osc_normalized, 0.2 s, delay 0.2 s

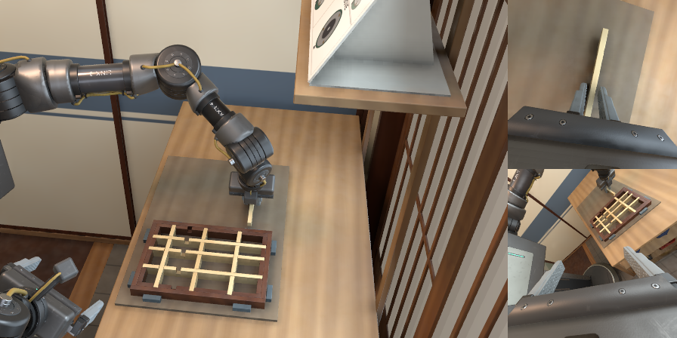R 482 -70 1113, -23 78 -59, 93 -1 -38, 110. L 544 537 824, -14 40 -91, 95 32 0, 22. Base. Camera 953 -467 1804, -29 72 -63, 92 40 3

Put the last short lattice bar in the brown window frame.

[0.000, 0.000, 0.000, 0.000, 0.000, 0.000, -1.00, -0.001, -0.002, -0.004, 0.000, 0.000, 0.000, 1.00, 0.000, 0.000, 0.000]
